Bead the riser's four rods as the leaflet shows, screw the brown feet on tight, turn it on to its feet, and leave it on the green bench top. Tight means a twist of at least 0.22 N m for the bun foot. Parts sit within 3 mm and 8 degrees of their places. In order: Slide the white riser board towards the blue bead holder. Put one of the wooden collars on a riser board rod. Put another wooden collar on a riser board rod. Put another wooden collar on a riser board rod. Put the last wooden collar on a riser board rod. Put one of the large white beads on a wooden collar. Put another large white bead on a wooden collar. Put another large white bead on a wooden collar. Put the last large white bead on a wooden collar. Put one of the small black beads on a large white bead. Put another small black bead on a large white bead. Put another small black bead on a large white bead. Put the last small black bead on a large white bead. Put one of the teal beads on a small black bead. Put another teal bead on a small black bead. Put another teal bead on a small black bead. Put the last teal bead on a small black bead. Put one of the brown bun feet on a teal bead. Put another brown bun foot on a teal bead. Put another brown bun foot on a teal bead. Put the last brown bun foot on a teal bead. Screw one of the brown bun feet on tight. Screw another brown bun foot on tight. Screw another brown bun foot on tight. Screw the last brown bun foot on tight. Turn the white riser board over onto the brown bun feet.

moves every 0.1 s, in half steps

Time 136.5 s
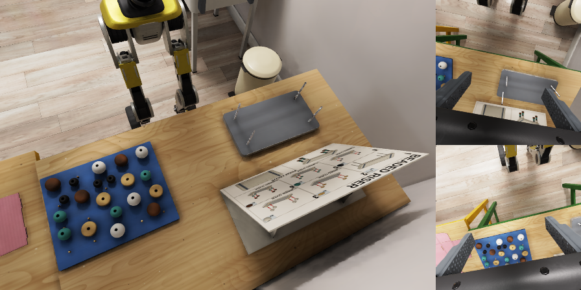C566 R432597372500600500592500540110e369575364 L511602380500600500592500540110e552561438

hold
R500494500 L500494500
R500482500e500482500 L500482500e500482500
R500470500e498466499 L500468500e500466500
R500468500e498464499 L500468500e502464501
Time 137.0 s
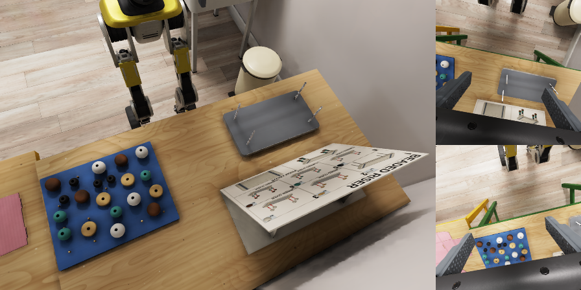C566 R432592373500600500592500540110e369571364 L511596380500600500592500540110e552557438

R500478500e500478500 L500480500e500478500
hold
R500500500
hold
hold
hold
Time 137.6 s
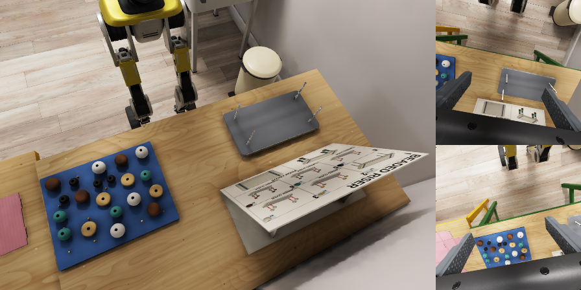C566 R432590373500600500592500540110e369569364 L511595380500600500592500540110e552554438

B507500501
B521500503
L502502496 B536500505
B548500506
B554500507
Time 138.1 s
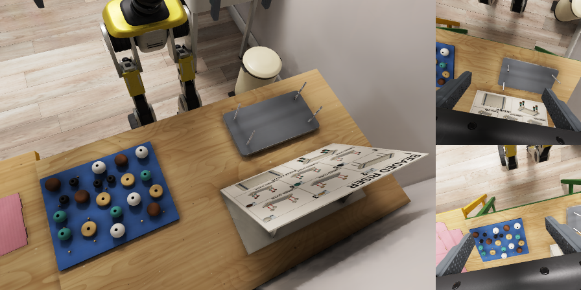C566 R440590357500600500591500541110e375569350 L520595365500600500591500542110e558554427

B555501508
B550501507
B540500506
B527500504
B511500501
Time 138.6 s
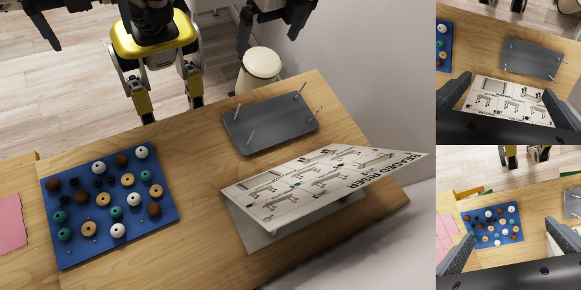C566 R452590336500600500590500543110e388569326 L531595346500600500590500544110e568554407

hold
hold
hold
hold
hold
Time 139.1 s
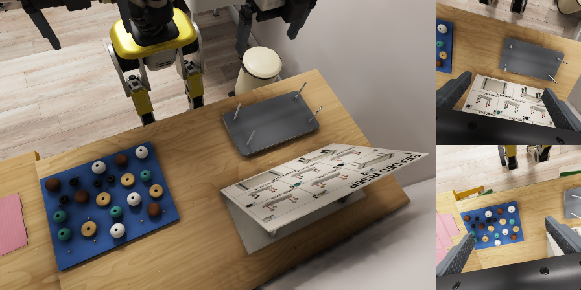C566 R451590337500600500590500543110e388569326 L530595347500600500590500543110e568554407

hold
E499501
E485516
E462541
E441563
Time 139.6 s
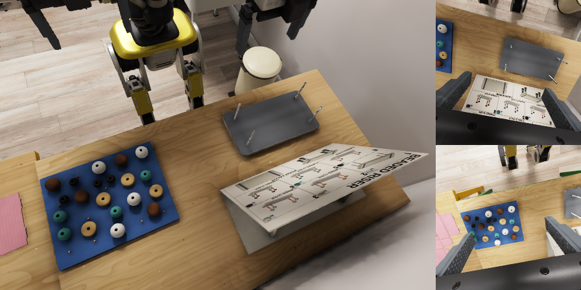C566 R451590337500600500590500543110e388569326 L530595347500600500590500543110e568554407

E436568
E452551
hold
hold
hold
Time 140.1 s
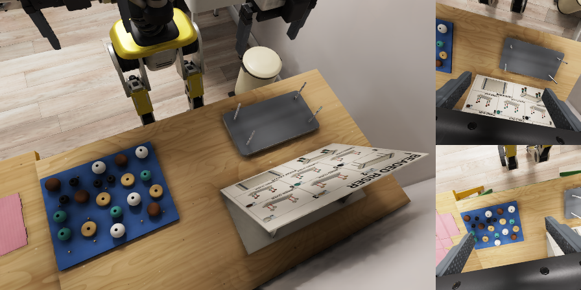C566 R451590337500600500590500543110e388569326 L530595347500600500590500543110e568554407

hold
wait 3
L502502498500498500500
L513508497500492502500
L528516494499484506500e526528503
L543528491498474508500e540546504
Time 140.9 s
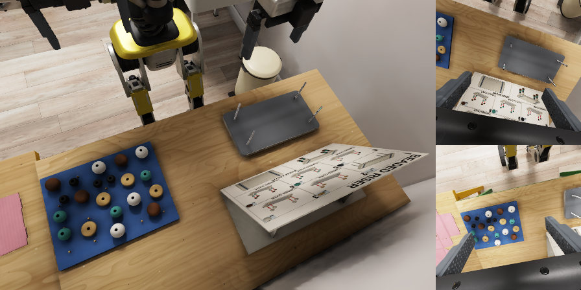C566 R451590337500600500590500543110e388569326 L534597346497600499586503551110e571557407

L559540490498464510500e547558510
L575550493498454510500e553570519
L588562498498444510500e554580527
L601572507500436510500e551586539
L609580516503430507500e545586548
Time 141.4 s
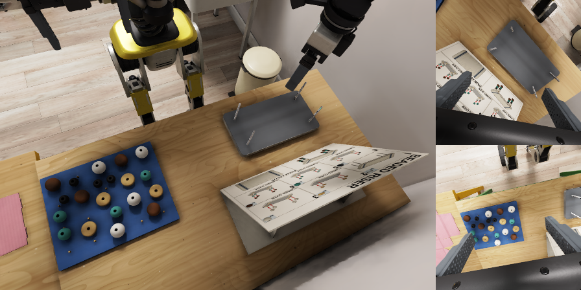C566 R451590337500600500590500543110e388569326 L558614346489599494548510587110e585577413

L614586530505426503500e538584561
L613588546506426501500e529578565
L609584557509428498500e520566570
L599574563509434494500e511550564
L585562565510442492500e506540560
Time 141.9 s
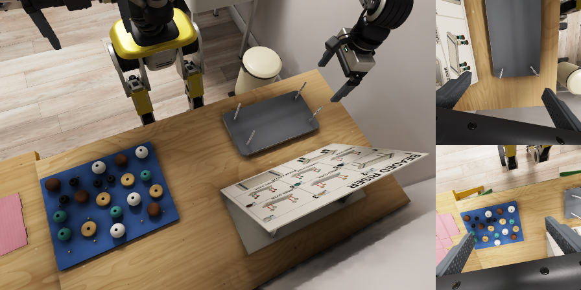C566 R451590337500600500590500543110e388569326 L588636360494600496483503599110e592596431

L569550561508452491500e502528551
L553536550508464491500e500518541
L534522534506476493500e499510524
L515508515503488496500
L503502505
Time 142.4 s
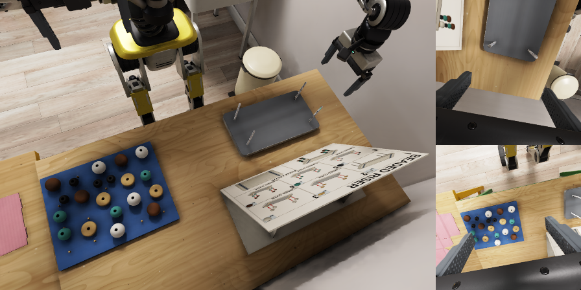C566 R451590337500600500590500543110e388569326 L598643370500600500459500591110e592601440

hold
hold
R504514491500506500460e493498503 L500508500
R510534480500514500460e488496508 L500518500
R518562465500520500460e487502505 L500534500
R523586450500524500477e493518494 L498544500
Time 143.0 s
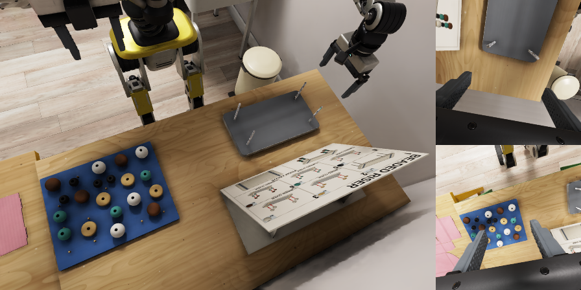C566 R453598332500600500594500535065e386569327 L598648370500600500459500591110e592602441

R527600438500526500500e502532482 L498538500
R530608435500526500500e511540476 L500524500
R532610435498524498500e513540476 L500510500
R532610435498526498500 L500504500
R532608435498526500500
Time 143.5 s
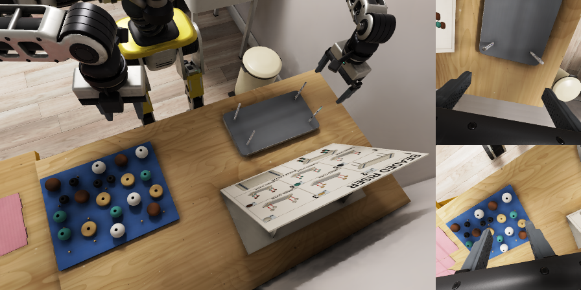C566 R461627315500600500599500511051e390579321 L598653370500600500459500591110e592603441

R532610433498526500500
R532610433498526500500
R532610435500526500500
R531604439500526498500
R528594443498524498500
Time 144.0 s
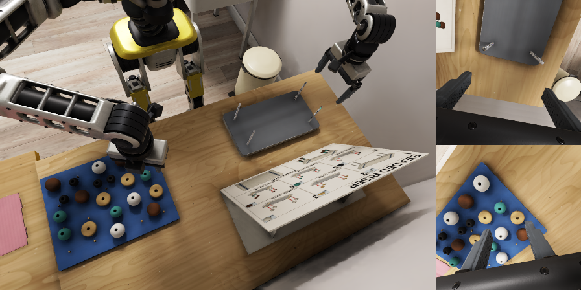C566 R470657297499600501599501487051e401591314 L598654370500600500459500591110e592603441

R519570457498522500500
R514544474498516500500
R507520487498510498500
hold
R500500500
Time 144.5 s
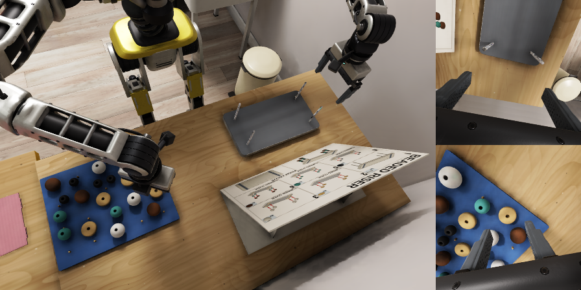C566 R473668291500600500597500474051e406597313 L598654370500600500459500591110e592603441

hold
hold
hold
L498510500
L496526499
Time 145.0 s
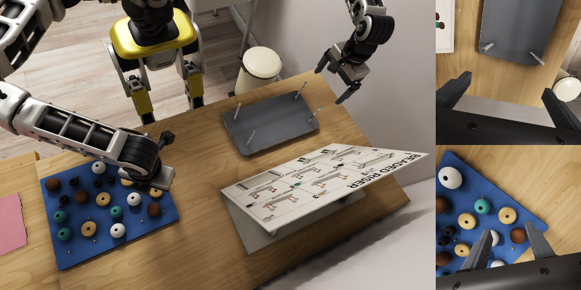C566 R473667291500600500597500474051e405597313 L597655370500600500459500591110e592603441

L495548497500502500500
L491562494
L485556493
L479542492
L473532490
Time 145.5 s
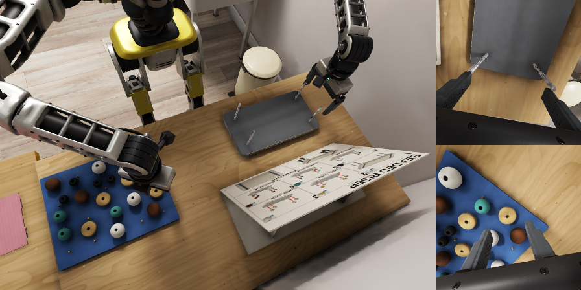C566 R473667291500600500597500474051e405597313 L593669368500600500460500592110e592606440

L472526488
L474520488
L479514492
L489506496
L498502498
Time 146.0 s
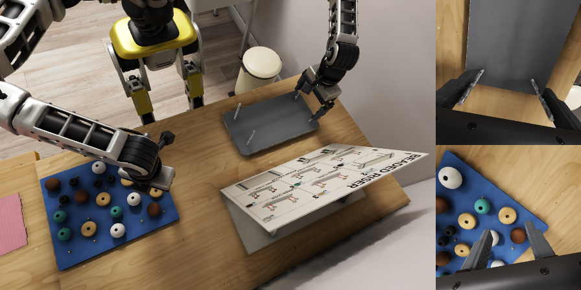C566 R473667291500600500597500474051e405597313 L588673366500600500460500592110e592608437

hold
L500500500500500500481
hold
hold
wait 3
L491500496
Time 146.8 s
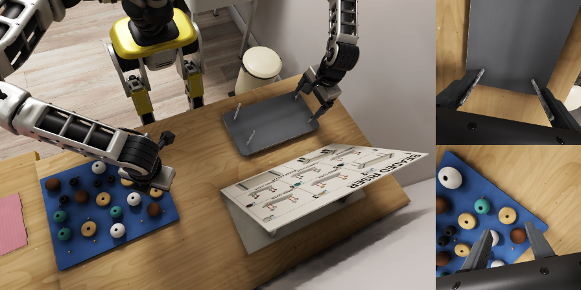C566 R473667291500600500597500474051e405597313 L588673365500600500460500592101e592608437

L480500490
L457500479
L439500471500500500500
L422500463500500500500
L414500460
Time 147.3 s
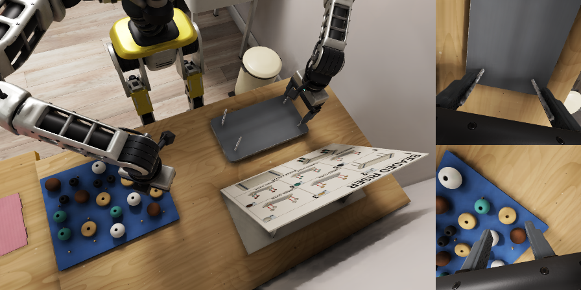C566 R473667291500600500597500474051e405597313 L575673359500600500459500591101e592610429

L410500459500500502500
L410500459
L411500457500500502500
L413500457e478506428
L420500463
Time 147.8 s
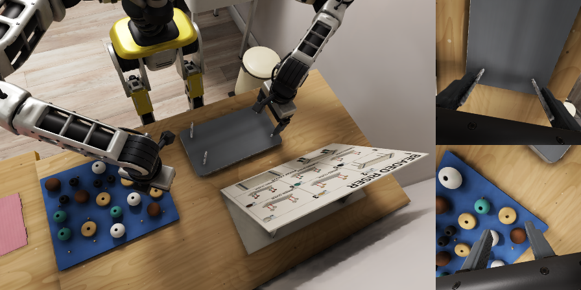C566 R473667291500600500597500474051e405597313 L551673348501600500458500591101e587613410

L431500469
L453500478
L472500486
L487500493
L494500499500500502514
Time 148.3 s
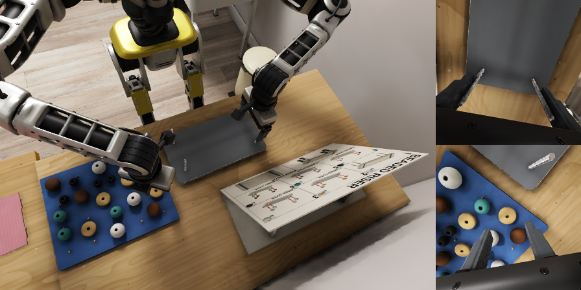C566 R473667291500600500597500474051e405597313 L540673343501600500458500591101e583614400

hold
hold
hold
L502498500
L507494504
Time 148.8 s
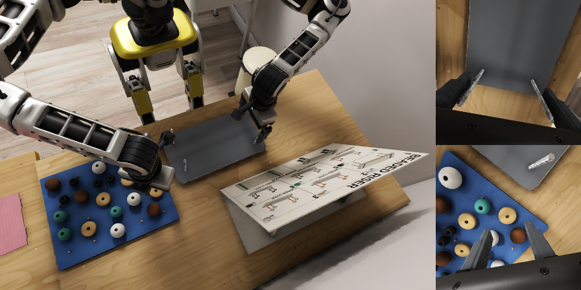C566 R473667291500600500597500474051e405597313 L540673343500600500458500591110e583614400

L517488508
L528478512
L534474515
L530478512
L521484508
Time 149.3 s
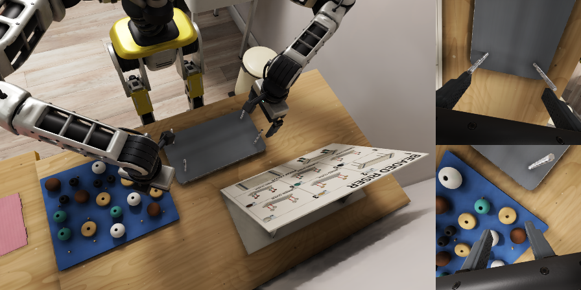C566 R473667291500600500597500474051e405597313 L547667346500600500458500591110e586611406

L509490504
L504498503500500500500
hold
hold
R500518500
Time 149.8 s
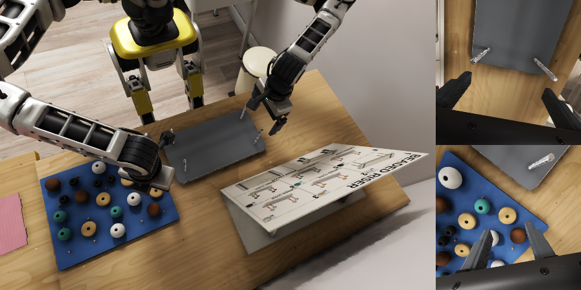C566 R473667291500600500597500474051e405597313 L548666346500600500458500591110e587611407

R500538500
R498556500
R498566500
R500560500
R500544502
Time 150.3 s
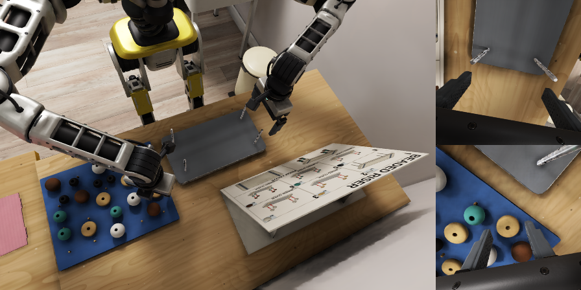C566 R472682291500600500597500474051e407604312 L548666346500600500458500591110e587611407

R498522500
R500506500
hold
R500500500500500500482
hold
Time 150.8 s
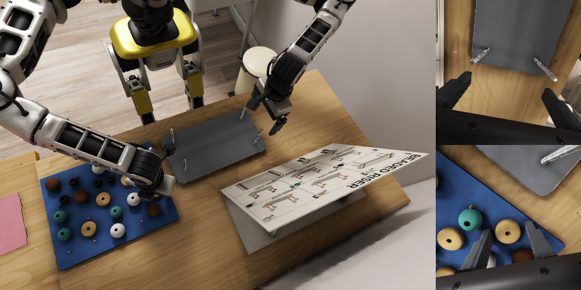C566 R472685291500600500597500474051e408605312 L548666346500600500458500591110e587611407

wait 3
R500500500500500500495
hold
hold
R500478500 L511492508
R502454502 L525484519500494500460
R508426510500508500500 L546474536500460500460
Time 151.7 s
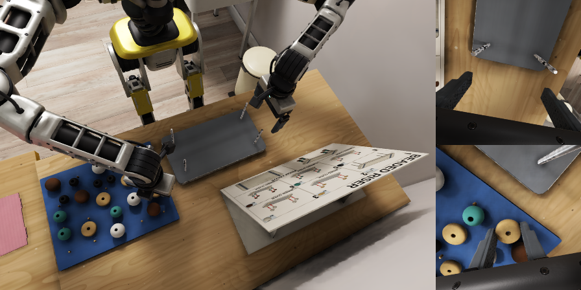C566 R472680291500600500597500474037e407603312 L551665348500600500456500590092e588610410

R517408518500516502500e502454500 L563464550500424500460
R532408533500522502500e514448501 L574458556500410500500
R545418548500526500500 L576458559500408500500
R554430556502526500500 L575458561500408500500
R559438561502526500500 L575456561500408500500
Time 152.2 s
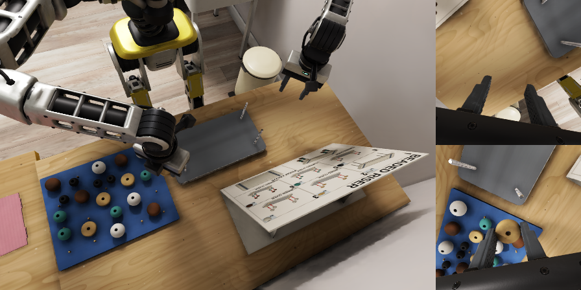C566 R482657301500600500589500455037e411591312 L570654364500600500405500530052e592605432

R564452566500528500500 L574458558500408500500
R569466572500528500500 L569462553502408500500
R572484574500526500500 L553472540502408500500
R574498577500526500500 L534482525500408500500e498490528
R574508577500528498500 L516492511500408498500e499492514
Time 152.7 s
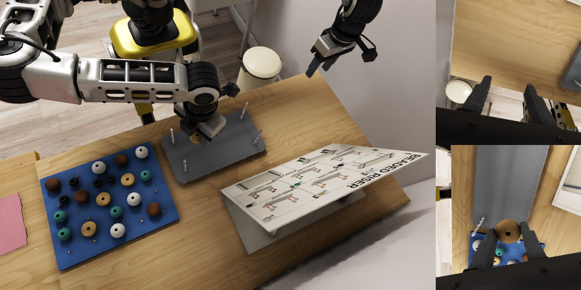C566 R501649321499600500575500433037e430586314 L586645376500600500416499445052e591602447

R574512577500528498500 L505498503502406498500e502498502
R572516576500526500500 L500500500502406500500
R572516576500526500500 L500500500500408500500
R572514576500528498500e582500539 L500500500500408500500
R570514574500526498500 L500500500500406500500
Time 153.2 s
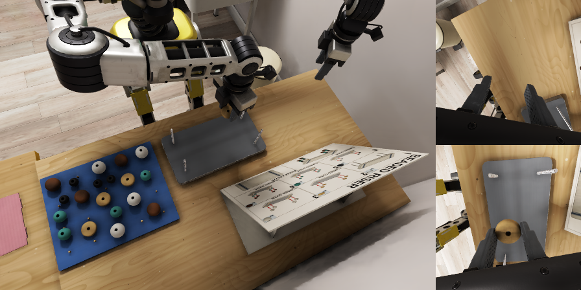C566 R521653342499600500554500416037e453587322 L586644376500600500489500401052e591602447

R555510558500524498500 L500500500500406500500
R539508541500520498500 L500500500500414500500
R521504519 L498500500500448500500
R505502505500502500500 L500500500500482500500
hold
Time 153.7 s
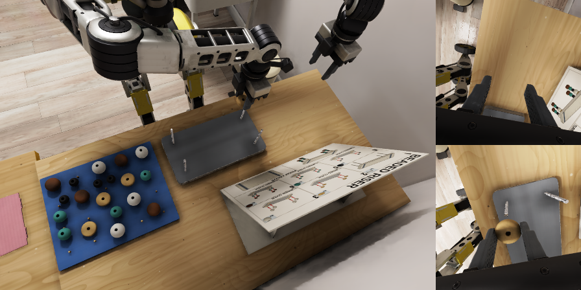C566 R530655352500600500542500409037e463588329 L586644377500600500547500412052e591602447

hold
R511502504
R521506508
R521514508
R515520505
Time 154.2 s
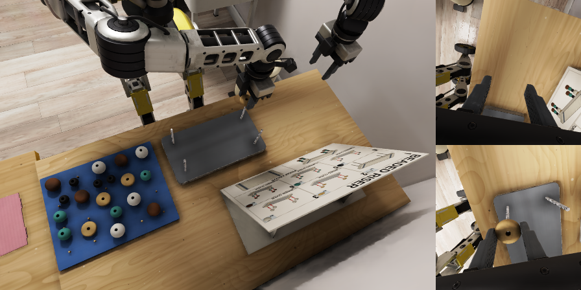C566 R534657353499600500542500409037e466589331 L587644377500600500547500412052e591602447

R507522504
R502528500
R500544500
R500560500
R500568500
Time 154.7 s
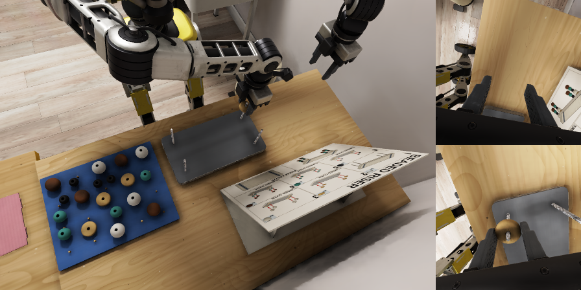C566 R535667353499600500542500409037e468595332 L586644377500600500547500412052e591602447

R500568500
R500554500
R500536500
R500518500
hold
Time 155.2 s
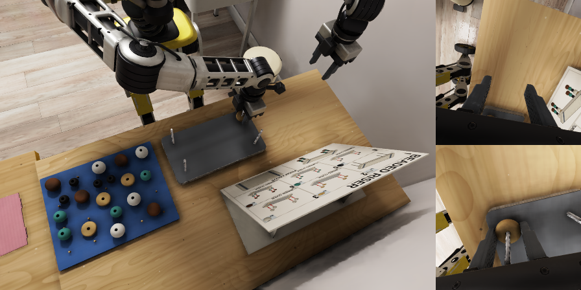C566 R535680353500600500542500409037e469602333 L587644376500600500547500412052e591602447

hold
hold
R500498500500500500514
hold
hold
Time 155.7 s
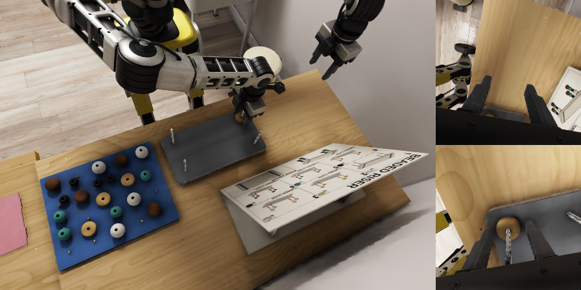C566 R535680353500600500542500409051e469602333 L586644377500600500547500412052e591602447

hold
R500498498
R496484497
R488468491
R464458476
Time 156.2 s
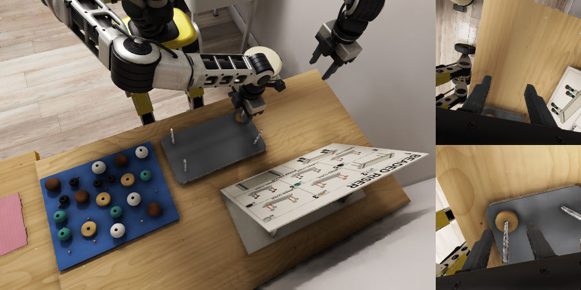C566 R532675352500600500543500410051e468600331 L587644377500600500547500412052e591602447

R441456461
R426454452
R423452449
R423450447
R421450447
